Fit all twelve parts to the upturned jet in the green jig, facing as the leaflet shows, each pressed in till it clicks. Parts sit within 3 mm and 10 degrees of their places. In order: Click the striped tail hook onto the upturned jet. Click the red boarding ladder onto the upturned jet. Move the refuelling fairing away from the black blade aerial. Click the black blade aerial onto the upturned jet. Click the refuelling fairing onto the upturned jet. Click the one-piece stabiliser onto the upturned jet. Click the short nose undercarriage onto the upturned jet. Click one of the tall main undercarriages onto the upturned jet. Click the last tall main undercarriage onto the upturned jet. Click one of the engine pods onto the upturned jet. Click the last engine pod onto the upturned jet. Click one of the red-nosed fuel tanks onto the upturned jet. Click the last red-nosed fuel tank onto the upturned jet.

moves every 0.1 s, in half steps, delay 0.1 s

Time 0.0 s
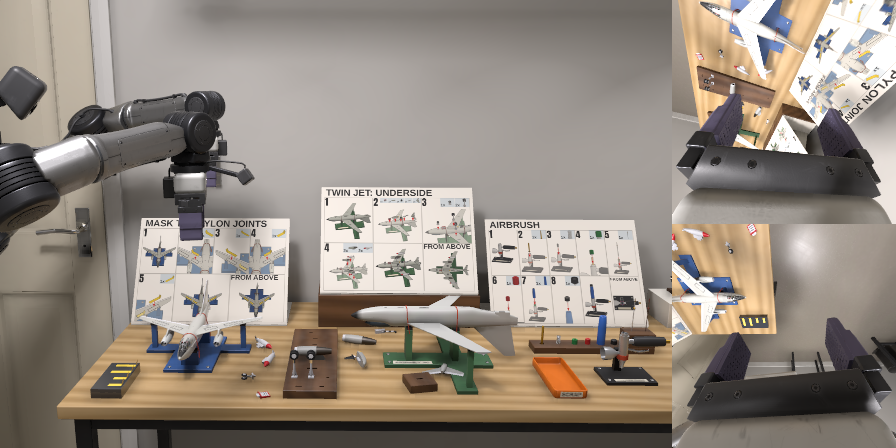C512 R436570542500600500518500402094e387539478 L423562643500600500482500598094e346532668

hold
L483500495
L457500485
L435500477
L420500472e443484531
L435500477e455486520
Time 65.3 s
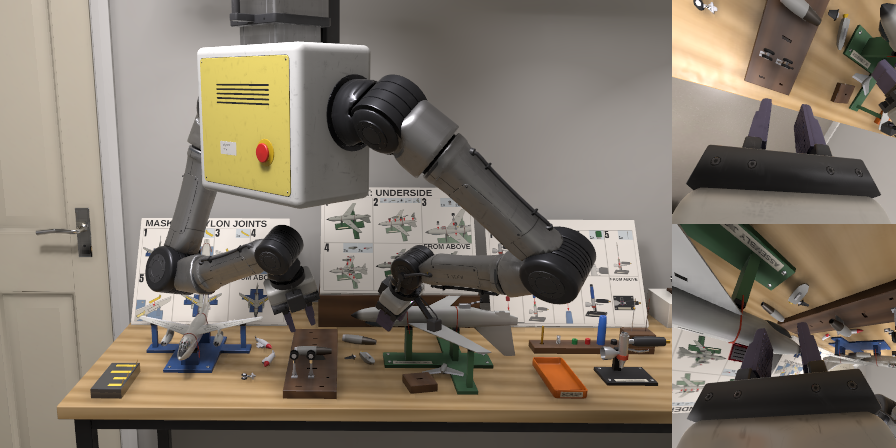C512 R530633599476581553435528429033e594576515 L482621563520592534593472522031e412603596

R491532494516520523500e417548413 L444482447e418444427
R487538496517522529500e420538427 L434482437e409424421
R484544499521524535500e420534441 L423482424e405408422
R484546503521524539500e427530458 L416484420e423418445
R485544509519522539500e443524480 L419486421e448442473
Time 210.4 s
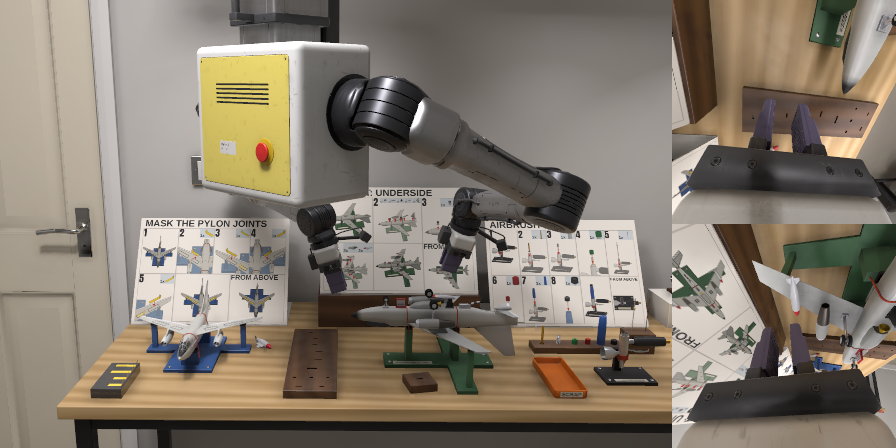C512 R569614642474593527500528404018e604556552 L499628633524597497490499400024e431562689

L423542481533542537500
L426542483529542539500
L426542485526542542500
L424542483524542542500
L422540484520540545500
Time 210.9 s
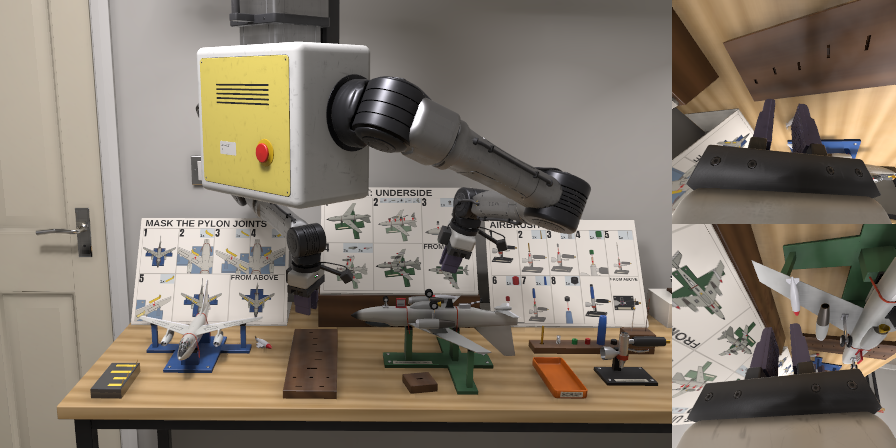C512 R569614642474593527500528404018e604556552 L480638629495598518454514413024e439568686

L424538485519538547500
L433536488514534546500
L443530488509530539500
L466516492504516524500
L487506498502504510500
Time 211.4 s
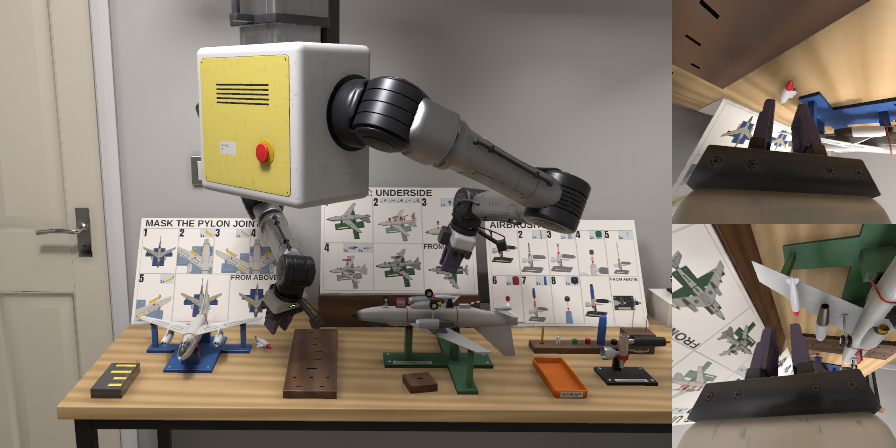C512 R569614642474593527500528404018e604556552 L462648625468587538425501434024e450577679

hold
L500500500
L500502500
L493518507500502498500
L484534515
R500500500 L483538517500500498500
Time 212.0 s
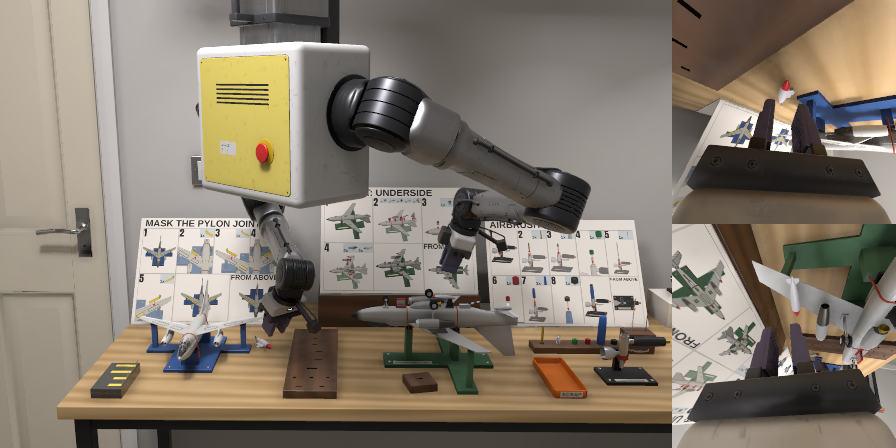C512 R569614642474593527500528404018e604556552 L461651626468587538424500435024e449577679

L487536517
L490530512
L492524510
L493516507
L495510505
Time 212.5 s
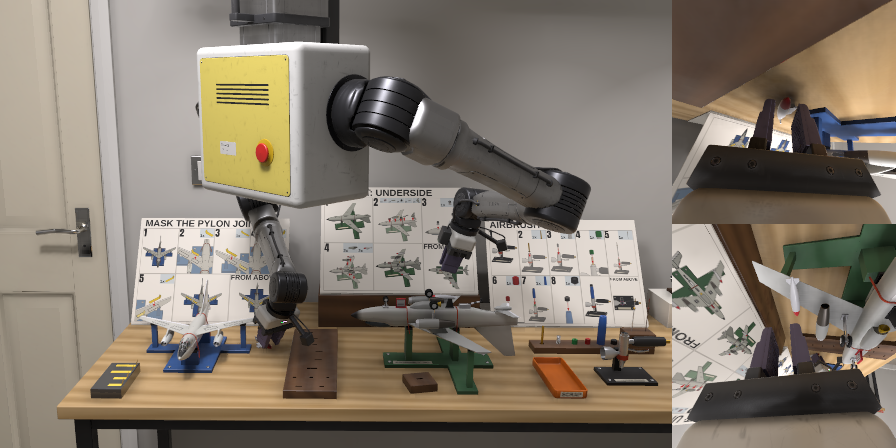C512 R569614642474593527500528404018e604556552 L458658630468587538424501435024e447578678

hold
L500502500
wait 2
L500500500500500500496
hold
L500500500500500500496
hold
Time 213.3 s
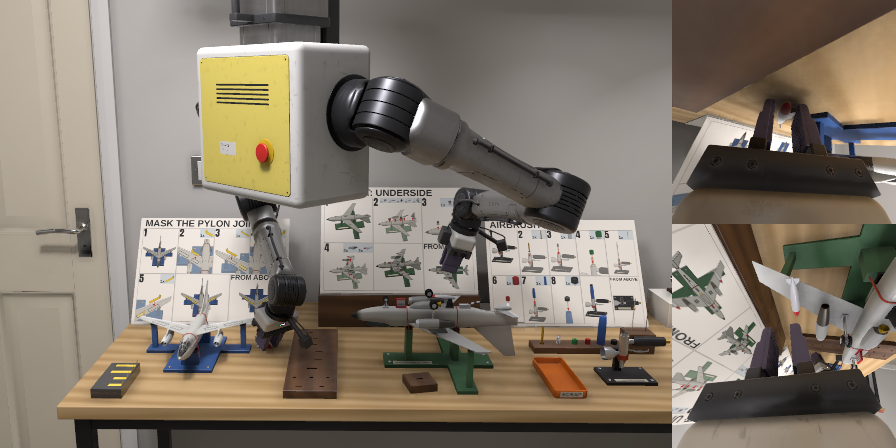C512 R569614642474593527500528404018e604556552 L457660631468587538424501434024e446578678

hold
L500500500500500500496
hold
L500500500500500500496
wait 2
L500500500500500500496
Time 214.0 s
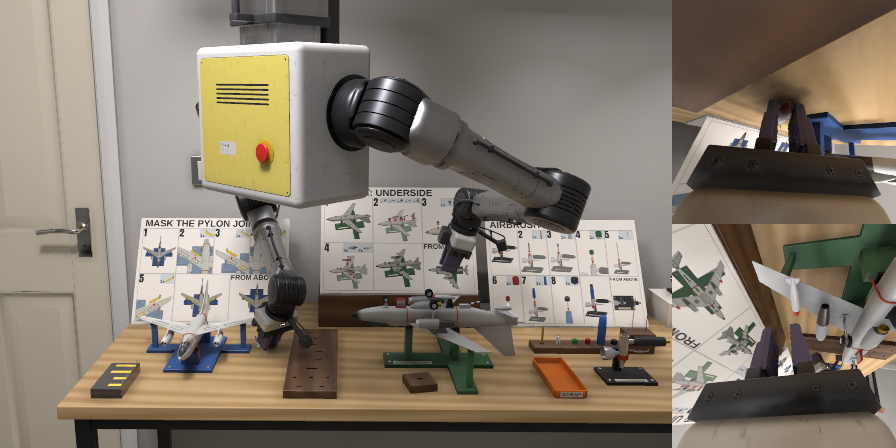C512 R569614642474593527500528404018e604556552 L457660631468587538424501434016e446578678

hold
L500500500500500500496
hold
L502496500
L503478495
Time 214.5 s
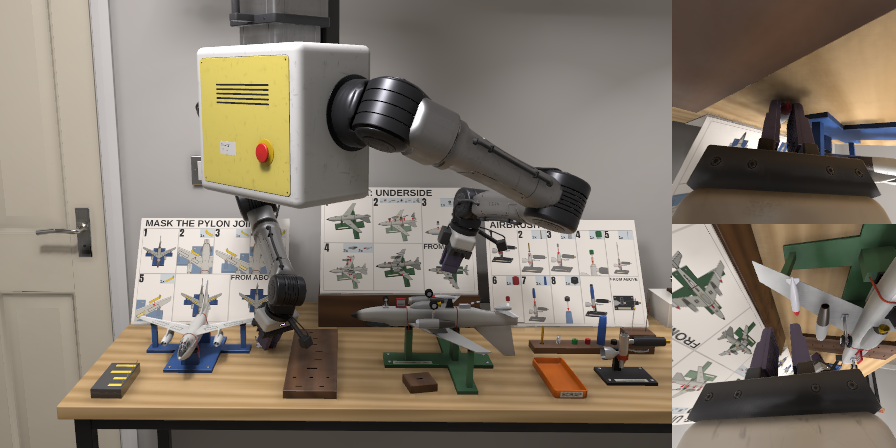C512 R569614642474593527500528404018e604556552 L457660631468587538424501434012e446578678

L508460486500498500500
L512454465500482500500
L516462440500464498500
L515484416500454498500
L513508404500448500500e500558441
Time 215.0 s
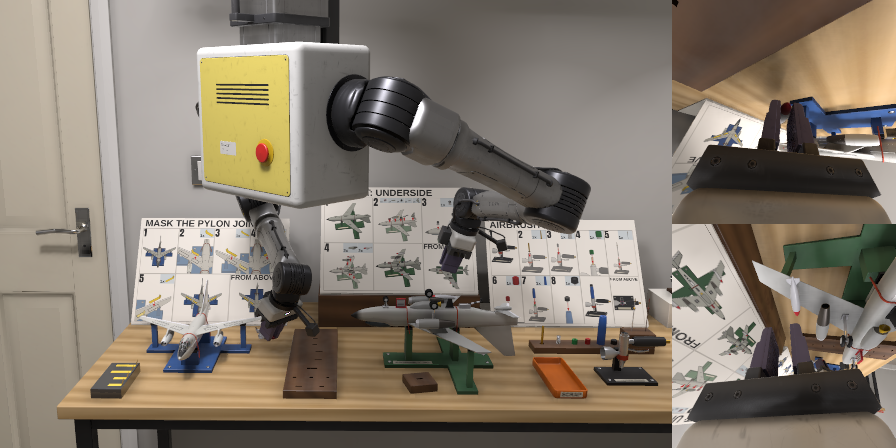C512 R569614642474593527500528404018e604556552 L460651623464587533434501425012e447579677

L511532417500452502500e493554438
L507546440500460502500
L505536469500476502500
L502522489
L500512502
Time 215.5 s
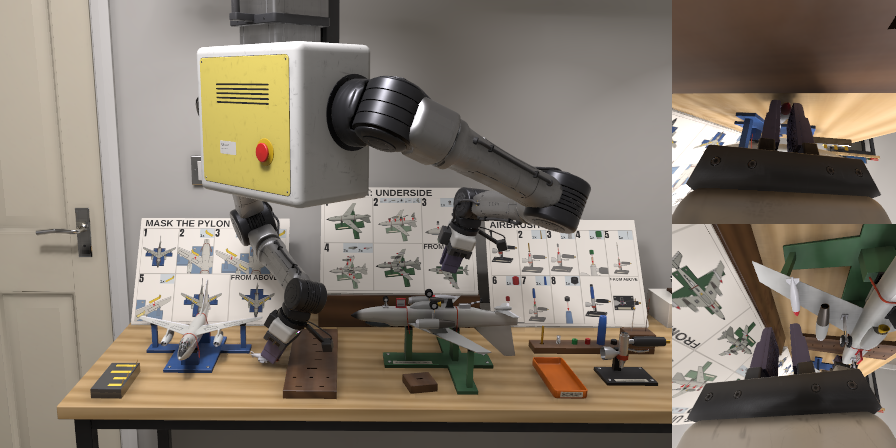C512 R569614642474593527500528404018e604556552 L463658604453587517467501405012e447591663

L498506502
hold
L500502500
hold
hold
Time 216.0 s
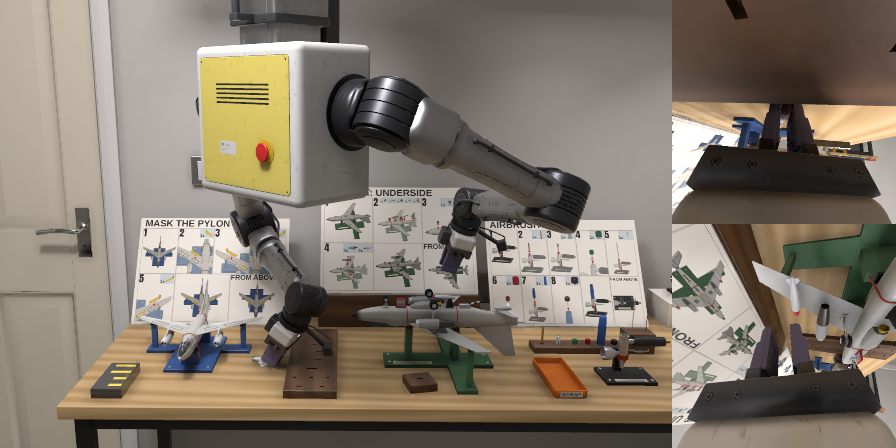C512 R569614642474593527500528404018e604556552 L463660605453587517467501406012e446591663

L500500500500500500510
L500500500500500500509
hold
hold
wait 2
L502496500
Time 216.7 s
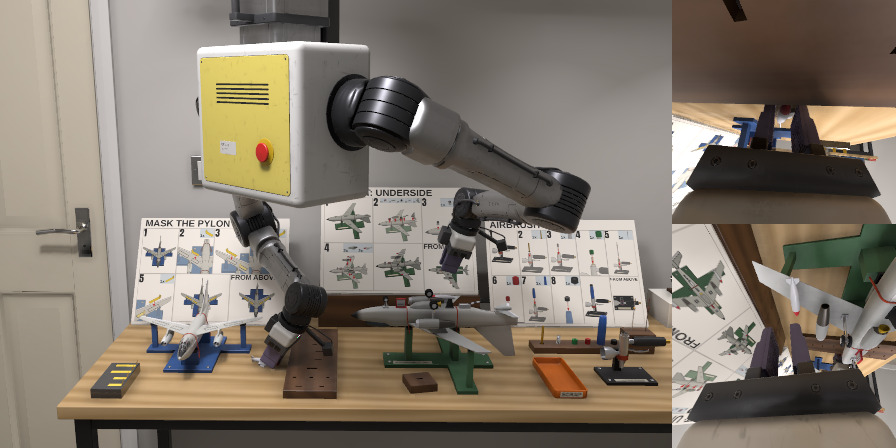C512 R569614642474593527500528404018e604556552 L463660605453587517467501406022e446591663

L511478496
L519460493499500496500
L509450492501502484500
L489450496505504469500
L460458501506504454500
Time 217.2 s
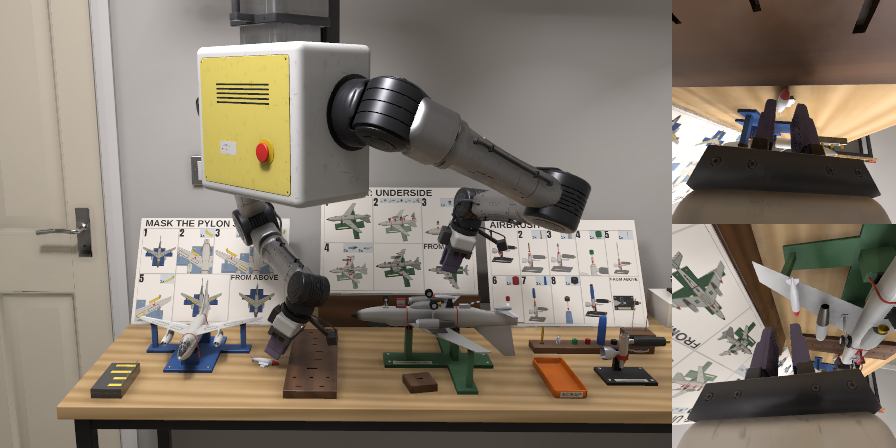C512 R569614642474593527500528404018e604556552 L465653603458589518467503406021e447590665

L440470505506506442500
L436492507504506444500e402476520
L447510510502504453500e396480507
L471510507501502471500e429486501
L491502504502502489500
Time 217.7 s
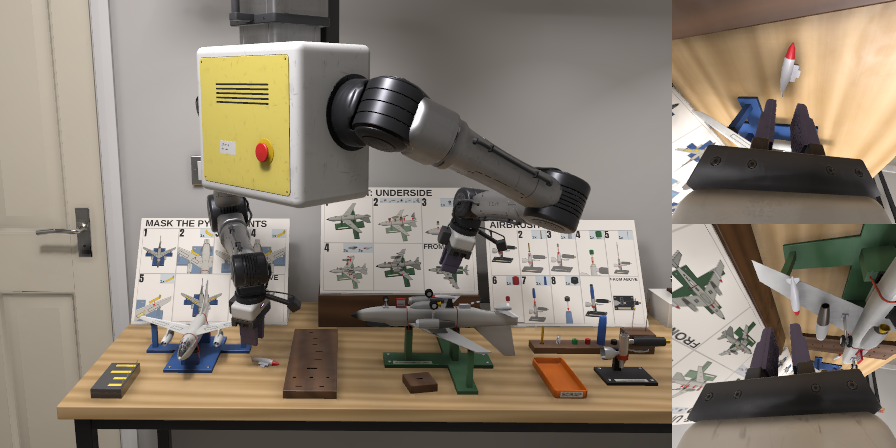C512 R569614642474593527500528404018e604556552 L451648605505597522469523408021e423583670

hold
hold
L501520506498502500503e487498498
L504540511496504501500e479498496
L504546513e487500496
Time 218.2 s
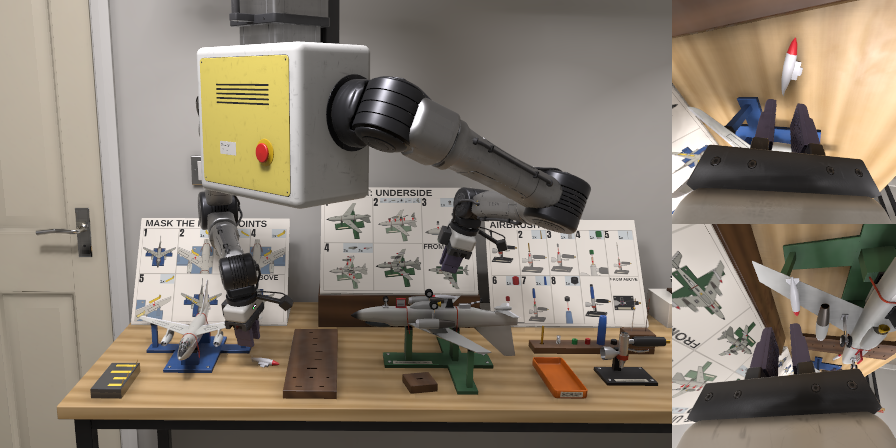C512 R569614642474593527500528404018e604556552 L451651606508597522468524408021e420583670

L504542509498502500500e499502496
L503534508500502500503
L503526506
L501518504
L500512502
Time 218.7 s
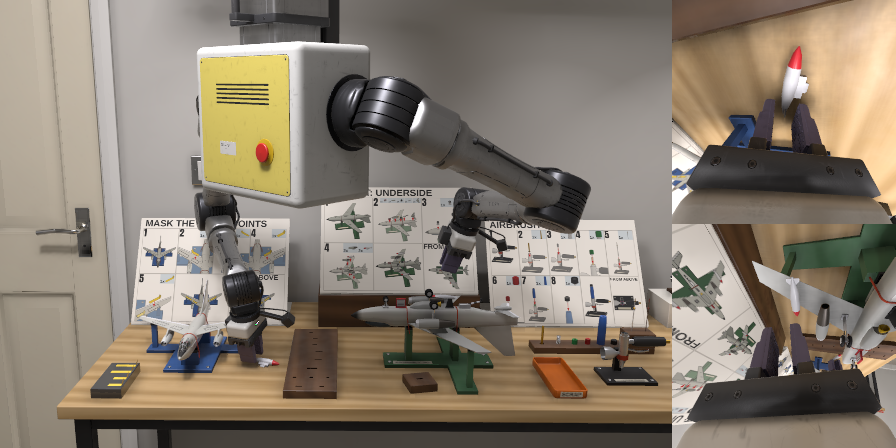C512 R569614642474593527500528404018e604556552 L452660608508597522467523409024e421584669

hold
hold
hold
R500500500500500500505 L500500500500500500476
hold
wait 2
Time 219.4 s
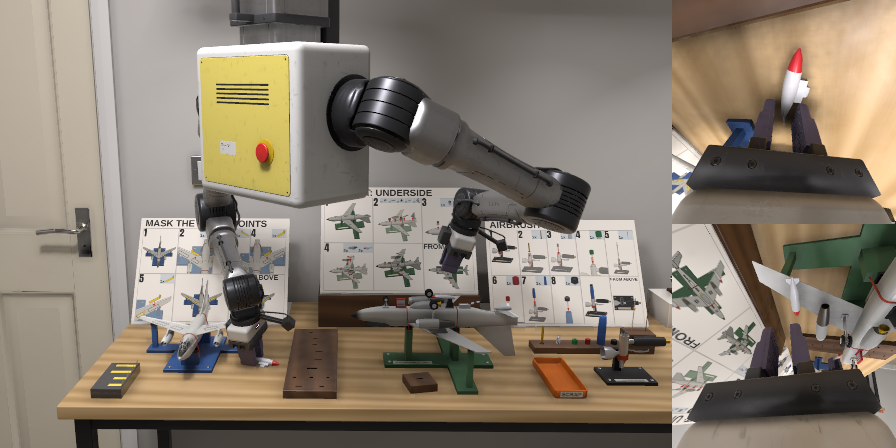C512 R569614642474593527500528404023e604556552 L452661608508597521467523409024e421584669

hold
hold
hold
hold
R489500498496508503500 L500488500
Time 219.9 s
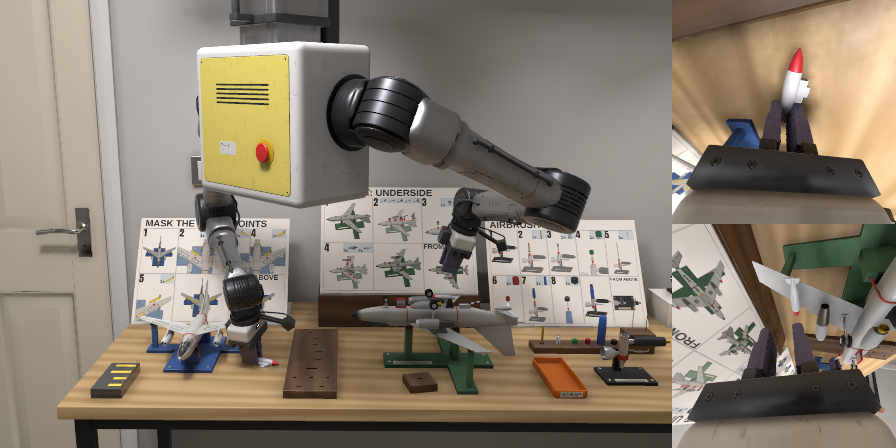C512 R569614642474593527500528404023e604556552 L452661608508597521467523409010e421584669

R468500494489524506500 L502464498
R448500491483538509500 L517450503499512492500
R435498487480548512500 L544452517498530480500
R428496486478554512500 L570456528501544471500
R426494485477558510500 L585454533504552465500
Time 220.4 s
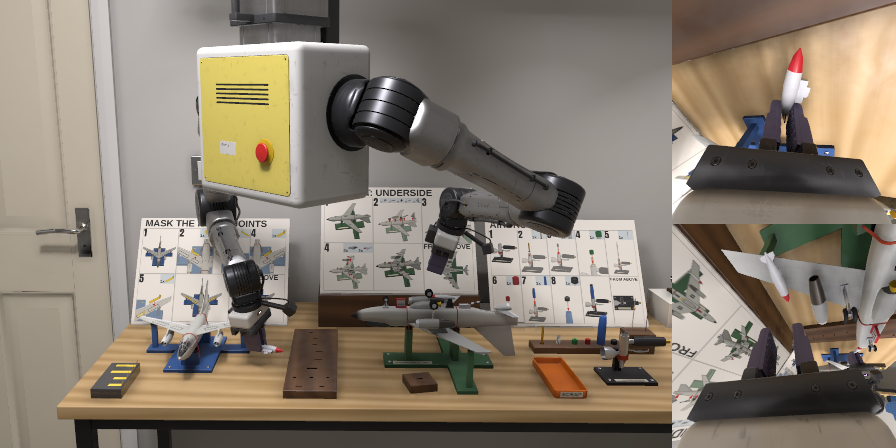C512 R557614639475594523469514406023e601560555 L458651610520596519456526414010e423578675

R426494485477558510500 L588452537507556460500
R426492485477558510500 L588452539511556457500
R426494485477558508500 L591454541515552457500
R426496485477558508500 L591458541519550458500
R426498485477558508500 L589458543522548455500
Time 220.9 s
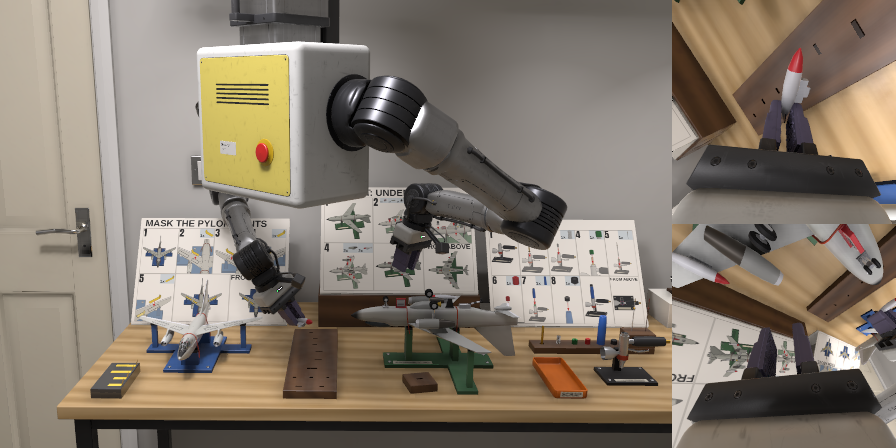C512 R537612635477596515424492436023e593568561 L483638621561579507435555448010e428565687

R426500485477558506500 L587460545524544453500
R426506485478558504500 L586462549526540453500
R426512487478558504500 L585462552530538452500e494478511
R433520488480556502500 L572464552530532452500e487486506
R445528490482550501500 L548466550529526456500e480488504
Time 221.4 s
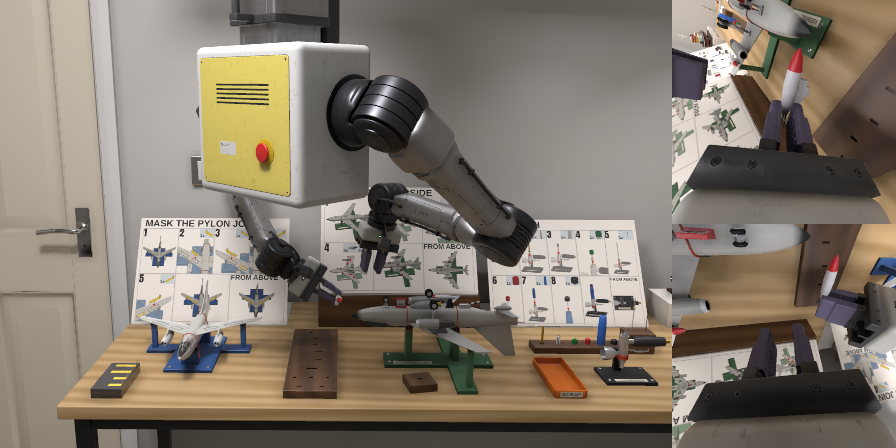C512 R519613631478597508404480482023e582576566 L504629632587549494450586486010e429558691

R464524494488534500500 L525474538521518468500e478492500
R486512499494516501500 L509488519510508486500
R498502498
hold
hold
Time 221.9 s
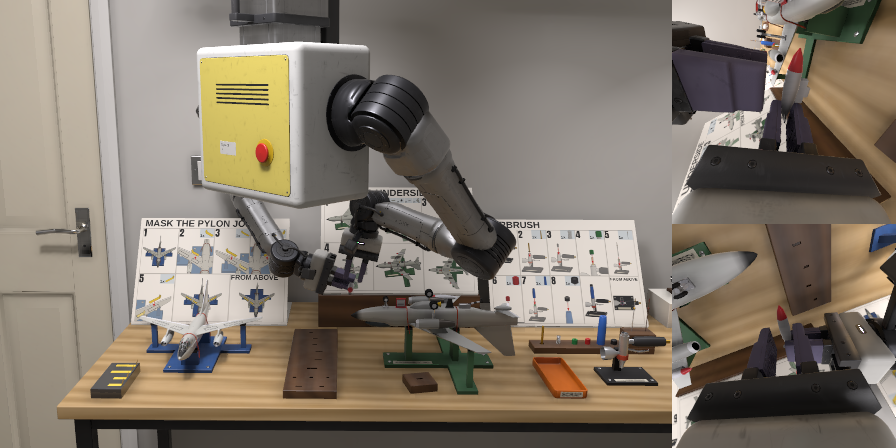C512 R511617630479598505403479510023e574582567 L511623640595530487471595506010e426556692

R496510501500498500500
R496522501500496500500
R494526501
R496524503
R496520503
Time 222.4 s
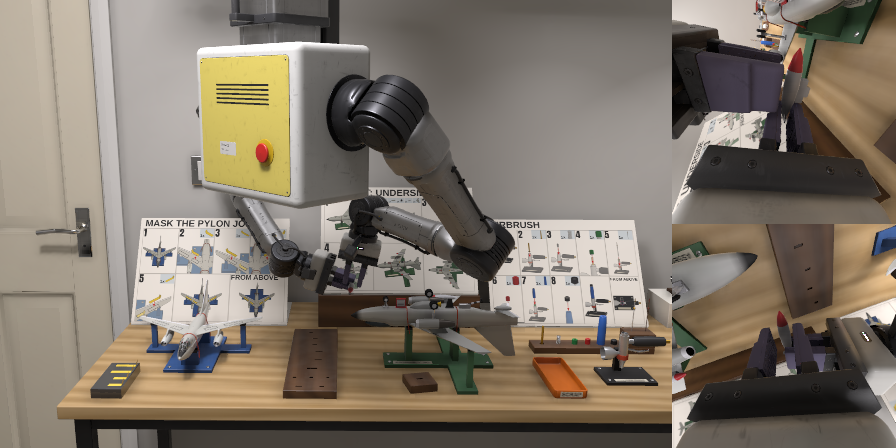C512 R510621630479598504403479508023e573583567 L511623640595530487471595505010e426556692

R496516501
R498510500
hold
R500500500
hold
